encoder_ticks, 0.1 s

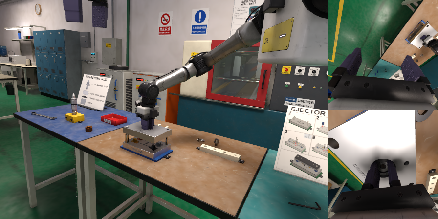R joints 52 42 -83 86 62 -71 -98, 500 -259 121, 0 -1 -100, -57 -82 1, 22. L joints 106 31 -99 91 -77 86 54, 567 133 521, 4 -4 -100, -8 -100 4, 94. Torso joints 542. Base. Camera 289 629 439, 15 -96 -24, -98 -16 6
2637,2526,1109,3031,2750,1243,935,22,3256,2402,924,3078,1175,3029,2659,94,542,0,0,2048

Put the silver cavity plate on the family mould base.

2636,2524,1112,3023,2757,1247,926,36,3256,2400,924,3076,1174,3028,2658,94,543,0,0,2048
